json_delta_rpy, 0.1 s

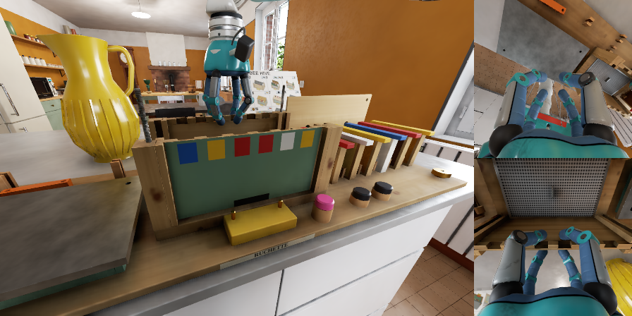R 505 -111 144, 1 2 -100, 68 73 2, 30, tips 0 -22 123, 22 0 123, 0 22 124, -22 0 123. L 409 168 259, 1 0 -100, 97 -22 1, 30, tips 0 22 123, 22 0 123, 0 -22 123, -22 0 123. Base. Head -17 24. Camera 165 -27 209, 87 -27 -41, -30 -96 0

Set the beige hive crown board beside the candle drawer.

{"right": {"position": {"x": 0.2, "y": -0.3, "z": 24.1}}}
